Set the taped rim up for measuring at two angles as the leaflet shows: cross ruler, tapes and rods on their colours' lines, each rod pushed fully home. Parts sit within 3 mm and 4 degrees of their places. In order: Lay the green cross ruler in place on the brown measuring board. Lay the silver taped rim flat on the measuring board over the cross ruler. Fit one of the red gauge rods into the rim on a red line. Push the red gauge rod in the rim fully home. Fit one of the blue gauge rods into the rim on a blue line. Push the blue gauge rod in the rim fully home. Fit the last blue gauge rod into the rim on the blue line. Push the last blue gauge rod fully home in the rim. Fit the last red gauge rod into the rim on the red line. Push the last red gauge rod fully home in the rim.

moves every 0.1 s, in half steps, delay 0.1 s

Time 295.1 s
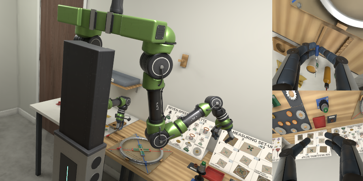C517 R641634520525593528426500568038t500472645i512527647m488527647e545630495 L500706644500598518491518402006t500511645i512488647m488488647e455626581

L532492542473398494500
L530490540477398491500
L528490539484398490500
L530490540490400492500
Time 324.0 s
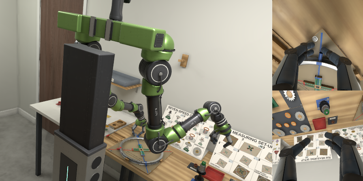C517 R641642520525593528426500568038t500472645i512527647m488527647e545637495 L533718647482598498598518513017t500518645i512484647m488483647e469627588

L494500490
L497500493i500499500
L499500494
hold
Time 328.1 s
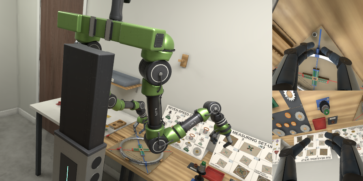C517 R641642520525593528426500568038t500472645i512527647m488527647e545637495 L537711646482598497597518515018t500518645i512483647m488483647e470627587

L498498500
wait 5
L498484500497504516500
L496468501495512534500
L491446504492530543500
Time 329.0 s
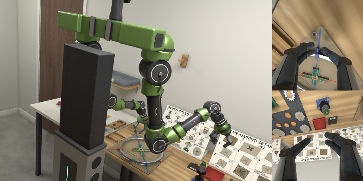C517 R641642520525593528426500568038t500472645i512527647m488527647e545637495 L536709647475597497596525513018t500518645i512483647m488483647e473625589

L480436506495552542500
L466430507496578536500
L453428510497600532500
L444428512500616529500
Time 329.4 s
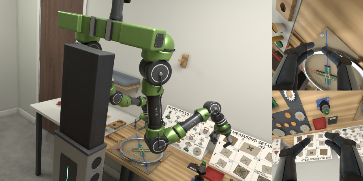C517 R641642520525593528426500567038t500472645i512527647m488527647e545637495 L533700648456589506588545482018t500518645i512483647m488483647e478622591

L440430513502626527500
L436434510506628526500
L436436510510630527500
L434436512517628524500
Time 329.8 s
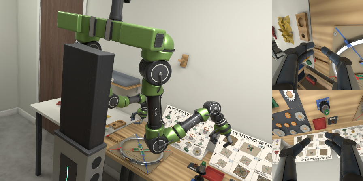C517 R641642520525593528426500568038t500472645i512527647m488527647e545637495 L523687651460582542546557432018t500518645i512483647m488483647e469629582

L433436514520628521500
L429434515521628515500
L429434517518628512500
L428432519510628512500
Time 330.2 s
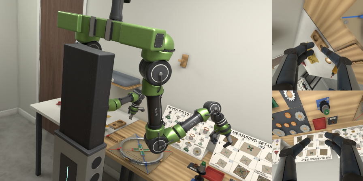C517 R641642520525593528426500567038t500472645i512527647m488527647e545637495 L513676655497573568482567428018t500518645i512483647m488483647e453637569

L430432521503628515500
L432432522502626519500
L434434522502626521500
L438432523501624531500
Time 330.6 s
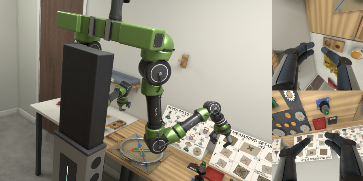C517 R641642520525593528426500567038t500472645i512527647m488527647e545637495 L501663659544574551429564470018t500518645i512483647m488483647e445638566

L439432523503622544500
L439430523511620554500
L442432520518618555500
L445436518529610554500
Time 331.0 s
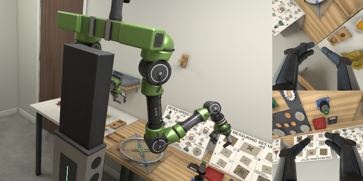C517 R641642520525593528426500568038t500472645i512527647m488527647e545637495 L492653662550584522414545524018t500518645i512483647m488483647e447636576

L449442515536600549500
L459452509540580542500
L469464503539558535500
L482480500530532523500
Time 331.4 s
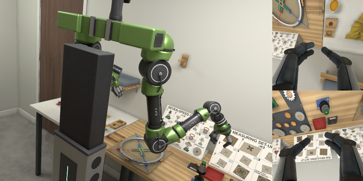C517 R641642520525593528426500568038t500472645i512527647m488527647e545637495 L483643665534592517437509577018t500518645i512483647m488483647e446637575

L492490500
L498498500505504503500
hold
hold
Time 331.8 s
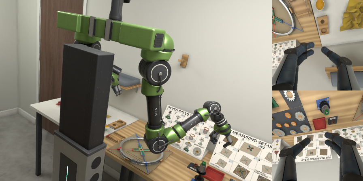C517 R641642520525593528426500568038t500472645i512527647m488527647e545637495 L482642666530593522442500581018t500518645i512483647m488483647e445637573

hold
B500505500
B500515500
B500528500
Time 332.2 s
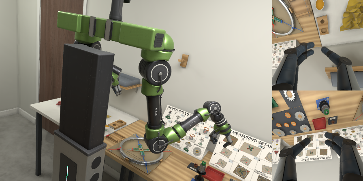C517 R640642521525593528426499567038t500472645i512527647m488527647e543637496 L481642666530593522442499581018t500518645i512483647m488483647e443637574

B500539500
B499549500
B499557500
B500562500
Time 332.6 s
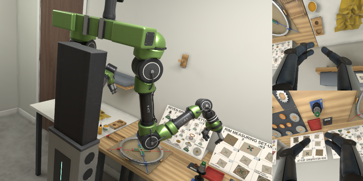C517 R626642531525593528426500567038t500472645i512527647m488527647e527637507 L468642676530593522442500581018t500518645i512483647m488483647e428637585

B500565500
B499567501
B499566501
B500562500
